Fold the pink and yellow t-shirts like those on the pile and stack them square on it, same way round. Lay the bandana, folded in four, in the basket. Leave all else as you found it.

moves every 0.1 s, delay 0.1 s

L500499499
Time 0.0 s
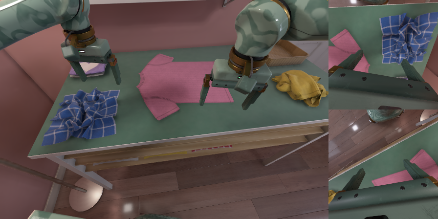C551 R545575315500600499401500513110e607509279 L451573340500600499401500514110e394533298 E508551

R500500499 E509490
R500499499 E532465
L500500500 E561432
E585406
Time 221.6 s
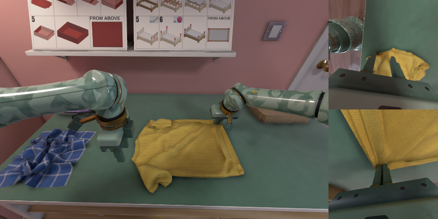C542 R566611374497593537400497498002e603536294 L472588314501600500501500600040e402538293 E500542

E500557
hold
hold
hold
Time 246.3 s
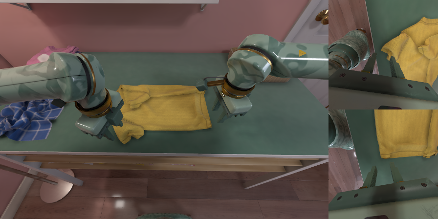C551 R547592317500600509482491598036e615529287 L466591301501600507534494594038e394546289 E500552

R498507501499503500500 L500507501499495500500
R497512502498504500500 L501511502498491500500
R497514502498505500500 L501514502498489500497
R496516502497506501500 L501515502498488500500
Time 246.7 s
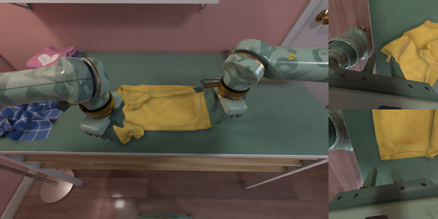C551 R546598317500600505489495599036e613531289 L466597302500600504521496598035e395548289 E500552

R495516502497506501500 L501515502499488499500
R496516502497506500500 L501515502498488499500
R496515503498505500500 L500514502498489500500
R497513502498504500500 L501512502499491500500
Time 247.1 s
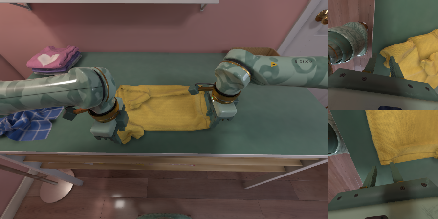C551 R544604319500600501496499600036e610536291 L467603303500600501506499600035e396552289 E500552

R498509501499504500500 L501509500499494500500
R499505500 L500504500500497500500
L500500500500499500500
hold
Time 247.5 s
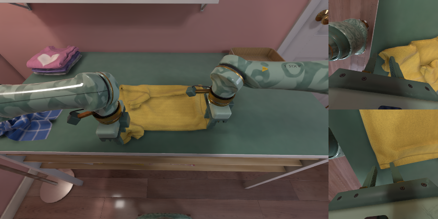C551 R544607319500600500500500600036e609538292 L467605304500600500500500600035e396553289 E500552

R500499499
R500500499 L500501499
R500504500499500501500 L499506499
R501509501 L499511499
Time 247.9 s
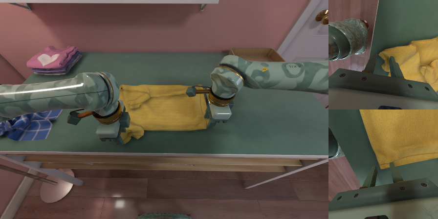C551 R544607319500600500500500600036e609538292 L467606304500600500500500600035e396554289 E500552

R501511501 L499514500
R501510500500499500500 L498513499
R500506500 L499508499500500499500
hold
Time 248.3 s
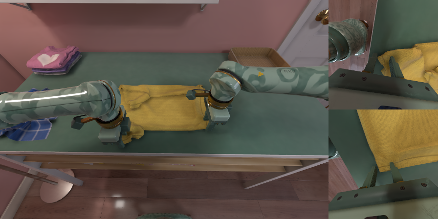C551 R544611319499600499499501600036e609540292 L466611303500600500500500600035e395557287 E500552

hold
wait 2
R500502499 L499502499
R500506499 L500506499
R500506500 L500506500
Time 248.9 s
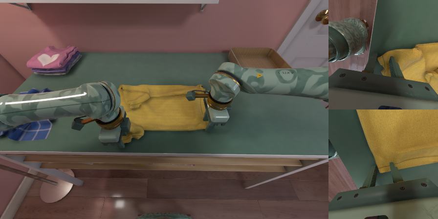C551 R544613319500600499499501600037e609541292 L466613303501600500500500600035e395558287 E500552

R500503500 L500504500
L500503500
hold
L500502500
hold
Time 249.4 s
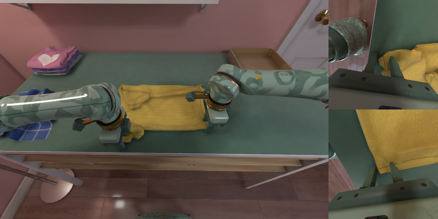C551 R544613320500600500499500600036e609541292 L466613304501600501500499600035e395558287 E500552

R500502500
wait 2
R500501500499500500491 L500502500499500500495
R500501501 L500502501
R500502502499500500496 L500502503500500500491
R500502502 L500502502
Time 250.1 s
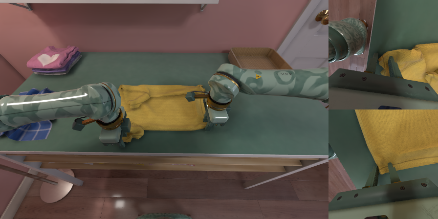C551 R544613320500600500499500600024e609541292 L466613304501600501499499600025e395558287 E500552

R500502502500500500493 L500502502499500500492
R500502504 L500502503
R500501503500500500496 L500502503500500500496
R500502504 L500502504
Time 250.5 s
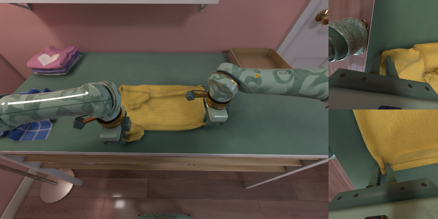C551 R544613321500600500499500600012e608541293 L466613305501600500499500600011e396558287 E500552

R500502504500500500494 L500502504500500500494
R500502506500500500494 L500502506500500500494
R501502506 L500502506
L500502505
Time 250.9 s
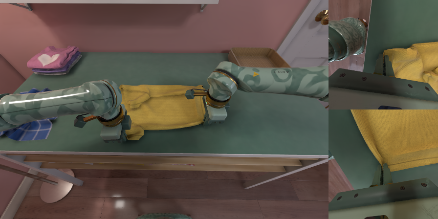C551 R544613323500600500499500600004e608541294 L466613307501600500499500600003e396558288 E500552

R500502502
hold
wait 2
R500500501 L500500501500500501500
R500498501 L500497500
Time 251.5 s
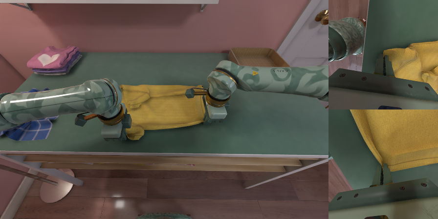C551 R544613323500600500499500600004e608541293 L466612307500600500499500600003e396558288 E500552

R500496501 L501495497
R500494500 L502493493
R500495499 L504494491
R501497499 L505496491
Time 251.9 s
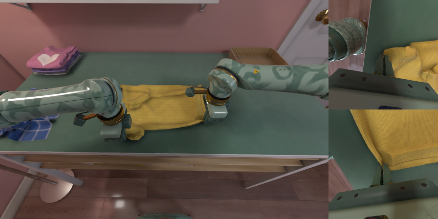C551 R544611323500600500499500600004e608540293 L467610305500600500499500600003e397556289 E500552

L506497490
R500499498 L506498490
L504499492
R500499499 L503499494
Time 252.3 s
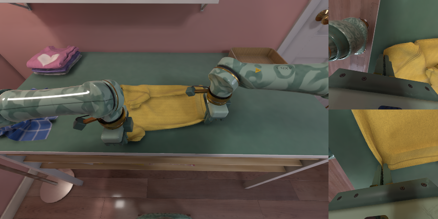C551 R544611323500600500499500600004e608540293 L469609302500600500499500600003e398556290 E500552

hold
hold
hold
hold
R500498499498500500500 L501495500499500500500
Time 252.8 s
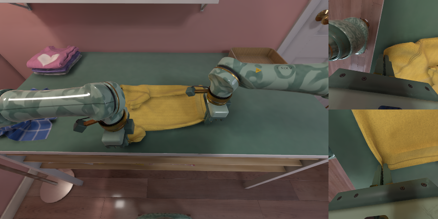C551 R544611323500600500499500600004e608540293 L470609301500600500499500600003e398555290 E500552

R500496500496500500500 L501489502498500500500
R500495502495501500500 L500485507498500500500
R500494502494501500500 L500483510498500500500
R499494503492500500500 L501482513497501500500
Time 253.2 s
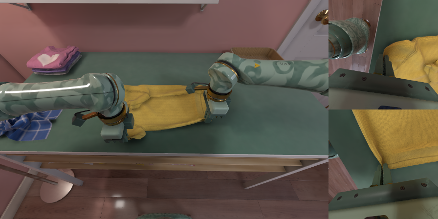C551 R544609324500600493500507600004e607539294 L470604303500600497499503600003e399551292 E500552

R499494505491500500500 L501483515495500500500
R500496507490500500500 L500486517494500500500
R500496509490500500500 L500488518495500500500
R500496510491500500500 L500489519496500500500
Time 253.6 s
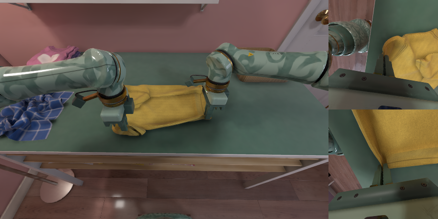C551 R544607327500598478500522598004e601538297 L470597311500599490500510599003e401546294 E500552

R500497510493500500500 L500491519496500500500
R500497508495500500500 L500493515497500500500
R500498506496500500500 L500495511498500500500
L500497505499500500500
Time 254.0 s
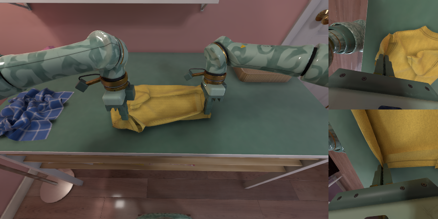C551 R544606331500595469500531595004e596537300 L470594317500599484500516599003e404544296 E500552

hold
hold
hold
L500500500
R500499499
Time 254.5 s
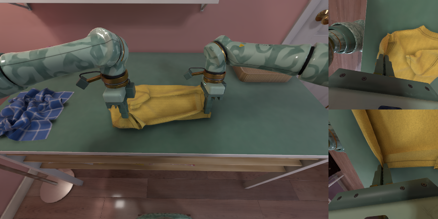C551 R544606331500595469500531595004e596537300 L470594318500599484500516599003e404544296 E500552

R500499497 B502500500
R500499495 B504500500
R500500494 B506500500
R500500491 B508500500
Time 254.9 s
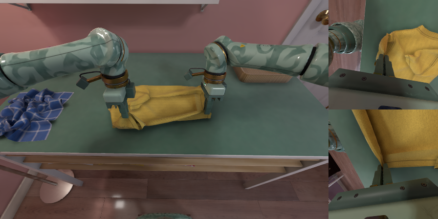C551 R544606329500595469500531595004e597537299 L470594318500599484500516599003e404544296 E500552

R500500488 B510500500
R500500487 B512500500
R500499486 B514500500
R500499485 B515500499
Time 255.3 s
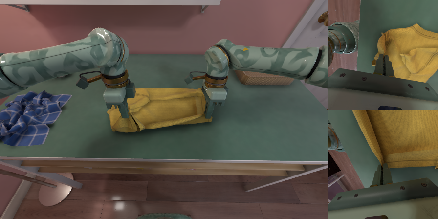C551 R544606324500595469500531595004e600537298 L470594318500599484500516599003e404544296 E500552

R501500484 B515500499
R500500483 B515500500
R500499484 B516500500
R500499484 B516500500
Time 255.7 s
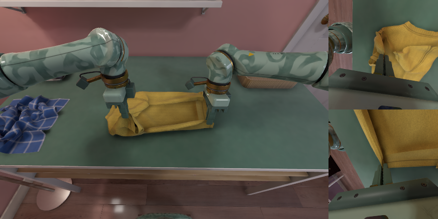C551 R544606317500595469500531595004e604538296 L470594318500599484500516599003e404544297 E500552

R500500484 B515500500
R500500485 B514500500
R500499486 B513500500
R500500488 B511500500
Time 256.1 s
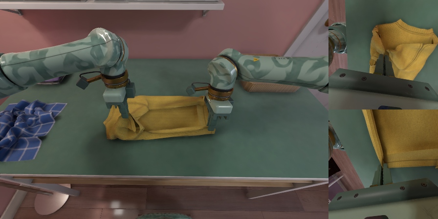C551 R544606311500595469500531595004e607538294 L470594318500599484500516599003e404544296 E500552

R500500490 B509500499
R500499492 B507500499
R500499494 B505500500
R500500496 B503500500
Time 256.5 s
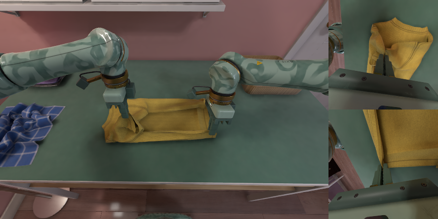C551 R544606307500595469500531595004e608539293 L470594318500599484500516599003e404544296 E500552

hold
hold
hold
hold
R500500502498500500500 L499501504498500500500
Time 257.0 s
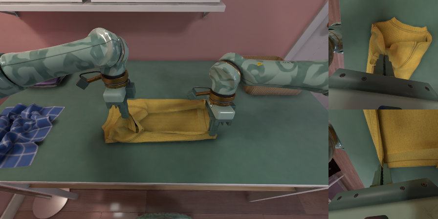C551 R544606307500595469500531595004e608539293 L470594318500599484500516599003e404544296 E500552

R499500504496500500500 L499502509496500500500
R499500507494499500500 L499503515494500500500
R499500509493499500500 L498505518492499500500
R499500509492499500500 L498506519491499500500
